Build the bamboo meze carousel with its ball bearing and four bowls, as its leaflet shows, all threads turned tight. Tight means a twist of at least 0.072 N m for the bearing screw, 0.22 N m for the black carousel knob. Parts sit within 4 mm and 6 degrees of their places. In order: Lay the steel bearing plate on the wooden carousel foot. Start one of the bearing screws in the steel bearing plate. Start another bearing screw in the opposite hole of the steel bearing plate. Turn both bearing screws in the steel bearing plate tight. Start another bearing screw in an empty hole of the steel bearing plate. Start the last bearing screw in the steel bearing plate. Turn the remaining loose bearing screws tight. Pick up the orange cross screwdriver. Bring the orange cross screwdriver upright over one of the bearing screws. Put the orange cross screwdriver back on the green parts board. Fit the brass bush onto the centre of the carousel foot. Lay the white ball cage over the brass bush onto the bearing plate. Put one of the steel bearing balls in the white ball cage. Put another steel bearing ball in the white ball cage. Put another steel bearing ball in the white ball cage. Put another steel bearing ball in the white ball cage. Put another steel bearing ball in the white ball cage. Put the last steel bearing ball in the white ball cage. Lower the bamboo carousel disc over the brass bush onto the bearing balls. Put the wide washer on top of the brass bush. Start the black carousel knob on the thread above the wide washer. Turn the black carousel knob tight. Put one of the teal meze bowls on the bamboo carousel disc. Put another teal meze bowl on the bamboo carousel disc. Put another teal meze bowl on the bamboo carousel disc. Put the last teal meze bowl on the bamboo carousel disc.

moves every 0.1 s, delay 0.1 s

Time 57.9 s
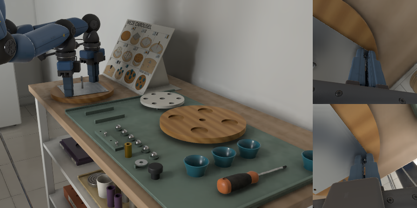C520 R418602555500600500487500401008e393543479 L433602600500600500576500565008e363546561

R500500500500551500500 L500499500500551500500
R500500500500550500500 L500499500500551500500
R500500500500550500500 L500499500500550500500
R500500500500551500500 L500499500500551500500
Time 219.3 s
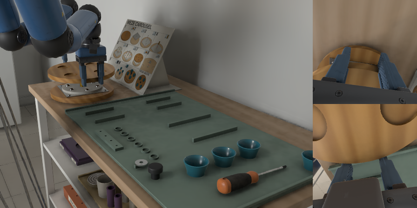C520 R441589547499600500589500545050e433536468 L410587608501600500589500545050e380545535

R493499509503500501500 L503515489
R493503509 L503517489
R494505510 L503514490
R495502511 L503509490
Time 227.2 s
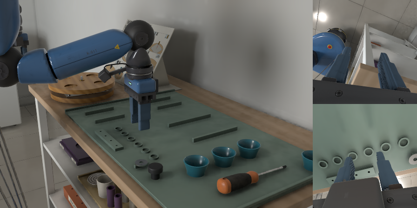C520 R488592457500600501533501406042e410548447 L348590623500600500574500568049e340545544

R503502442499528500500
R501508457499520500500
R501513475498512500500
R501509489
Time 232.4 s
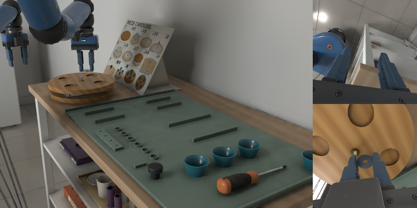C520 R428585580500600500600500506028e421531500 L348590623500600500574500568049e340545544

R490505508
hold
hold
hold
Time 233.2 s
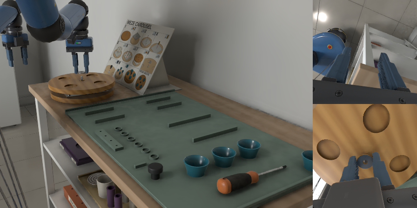C520 R425587579500600500600500508028e420532499 L348590623500600500574500568049e340545544

R501505494
R501506498
R500506500
R500506501
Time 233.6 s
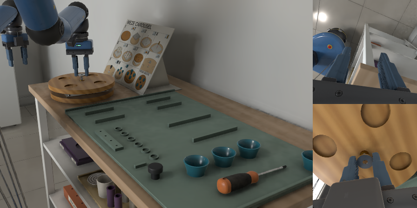C520 R426589577500600500600500508028e420533497 L348590623500600500574500568049e340545544

hold
R500503500
hold
hold
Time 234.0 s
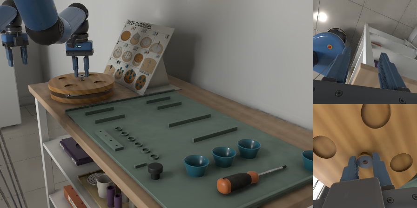C520 R426590577500600500600500508028e420533497 L348590622500600500574500568049e340545544

R500498500
R500493500
R500491503
R500493506
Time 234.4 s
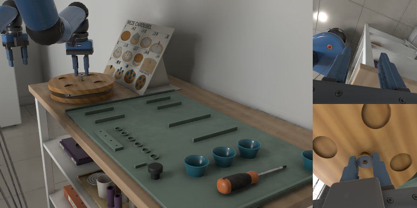C520 R426588578500600500600500508028e420533498 L348590623500600500574500568049e340545544

R499495509
R499496511
R499498507
hold
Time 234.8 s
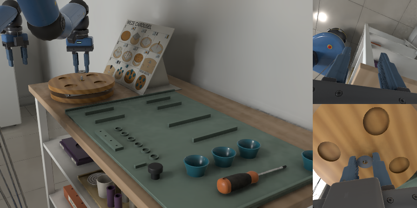C520 R425586582500600500600500508028e420530502 L348590623500600500574500568049e340545544

hold
hold
hold
R501502492493500499500
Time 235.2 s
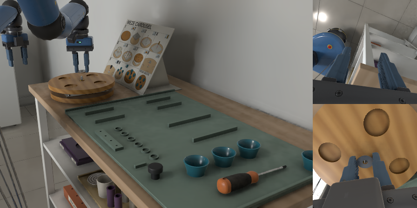C520 R425586581500600500600500508028e420530502 L348590622500600500574500568049e340545544

R501504485486500499500
R500504489490500500500
R500505496
R500506499
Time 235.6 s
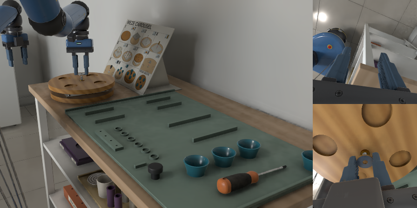C520 R425589577501599487600500508028e420528505 L348590623500600500574500568049e340545544

R500505500
R500503500
hold
hold
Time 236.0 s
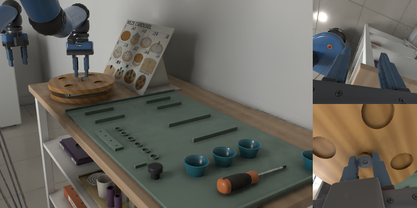C520 R425590577501599487600500508028e420528505 L348590623500600500574500568049e340545544

hold
R500505500
R500510500
R500507499
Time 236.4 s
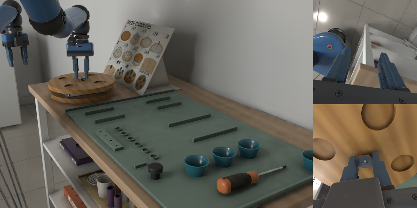C520 R425593577501599487600500508028e420527505 L348590623500600500574500568049e340545544

hold
hold
hold
R500500500500500500510
hold
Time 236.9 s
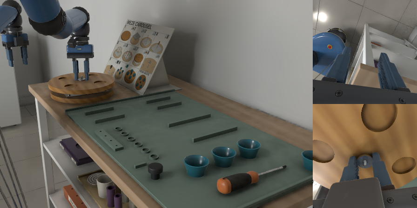C520 R425593577501599487600500508028e420528505 L348590623500600500574500568049e340545544

hold
hold
hold
hold
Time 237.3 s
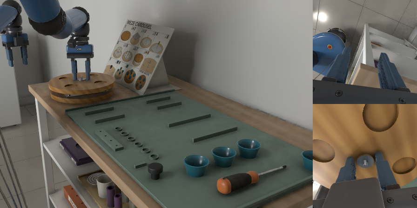C520 R425593577501599487600500508038e420528505 L348590623500600500574500568049e340545544

R500494500
R500482500
R508477495504502499500
R522479486510506499500
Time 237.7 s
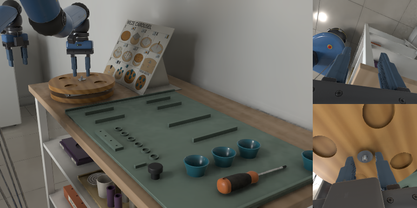C520 R428586576501600492600499505038e421530503 L348590623500600500574500568049e340545544

R534486473511509499505
R543495463506512499500
R546502458502514500509
R545504456501514500500
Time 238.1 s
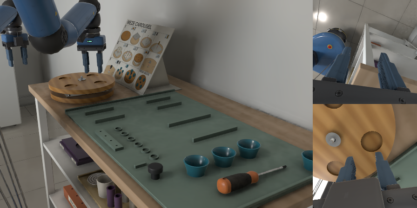C520 R444583562501600501599499489047e426539485 L348590622500600500574500568049e340545544

R542504455501515499500
R540503453501516499500
R538502451500516499500
R536503449500516499500
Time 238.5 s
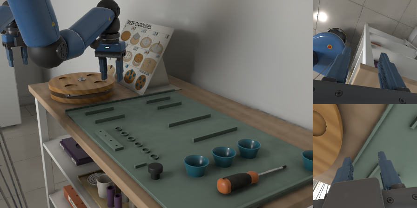C520 R463585542502600502594499466047e428545470 L348590623500600500574500568049e340545544

R534503447501517499500
R533503446501518499500
R531503445500519499500
R528503445500520499500
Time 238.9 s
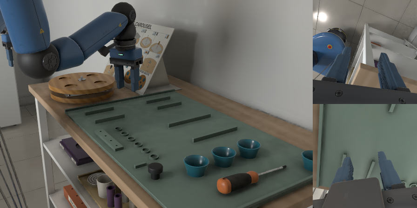C520 R478586518504600503581499441047e425547457 L348590623500600500574500568049e340545544

R526503444501520499500
R524503442501521499500
R522503441500522499500
R520503441500522499500
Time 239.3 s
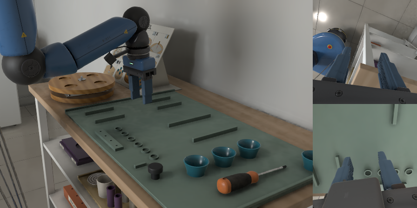C520 R489587492505600504558500419047e419548449 L348590623500600500574500568049e340545544

R517503440500523498500
R515503439500524498500
R513503438500524499500
R511503438499524499500
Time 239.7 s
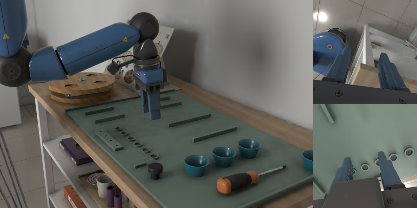C520 R496588465508600503526501403047e415548447 L348590623500600500574500568049e340545544

R508503438499524498500
R506504437499524498500
R503504437499523499500
R501503437500523500500
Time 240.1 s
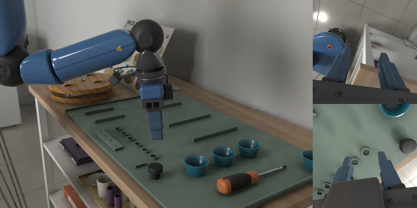C520 R498590438510599499490500401047e415548448 L348590623500600500574500568049e340545544

R498506447500520503500
R497512466501513508500
R498512483502506509500
R499506494
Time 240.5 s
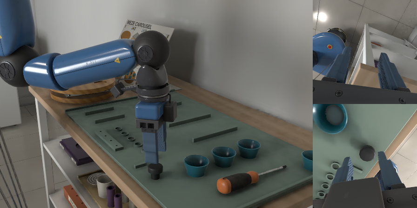C520 R497594421501600501469501405047e422548446 L348590622500600500574500568049e340545544

hold
hold
R500499500
R500503500500498500500
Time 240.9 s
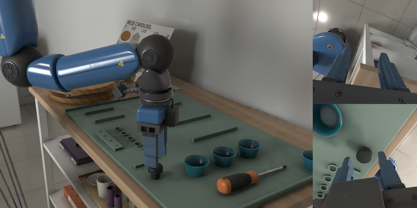C520 R497594421500600500469500405047e422548446 L348590623500600500574500568049e340545544

R499510501500494500500
R499515502500494500500
R499515501
R499511500
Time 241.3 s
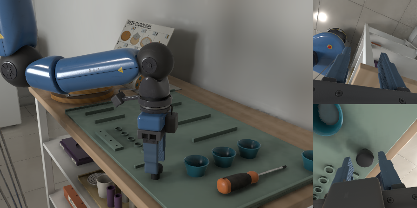C520 R497600422500600500475500403047e421548446 L348590623500600500574500568049e340545544

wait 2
R500500500500500500460
R500500500500500500460
R501499500500500500460
hold
